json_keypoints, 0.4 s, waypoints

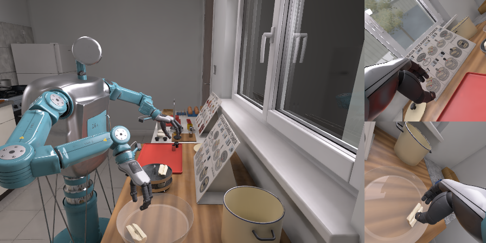R 461 -386 109, -4 -7 -100, 79 -61 1, 36, tips 15 21 124, 21 72 126, 4 72 125. L 500 138 151, 41 -13 -90, -86 27 -43, 39, tips 14 -20 124, 21 -74 126, 4 -74 125. Base. Camera 659 -997 573, -9 95 -29, 100 10 1
{"right": {"points": [465.0, -377.7, 229.1, 438.5, -368.8, 109.1, 482.6, -402.8, 109.7], "thumb": [14.7, 21.3, 124.3], "index": [20.7, 72.0, 125.8], "middle": [4.4, 71.9, 125.1]}, "left": {"points": [450.4, 153.9, 259.0, 474.5, 146.2, 138.0, 525.6, 130.1, 163.8], "thumb": [14.5, -19.8, 124.1], "index": [21.5, -74.2, 125.5], "middle": [3.9, -74.4, 125.2]}, "base": [0.0, 0.0, 0.000]}

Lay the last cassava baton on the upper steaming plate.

{"right": {"points": [462.4, -413.4, 181.3, 437.2, -402.1, 61.3, 477.7, -439.4, 61.9], "thumb": [14.7, 21.0, 124.3], "index": [20.6, 72.1, 125.8], "middle": [4.4, 72.0, 125.1]}, "left": {"points": [450.6, 153.8, 258.9, 474.7, 146.2, 137.9, 525.8, 130.2, 163.7], "thumb": [14.6, -20.0, 124.0], "index": [21.4, -73.9, 125.1], "middle": [4.1, -73.9, 125.2]}, "base": [0.0, 0.2, 0.000]}
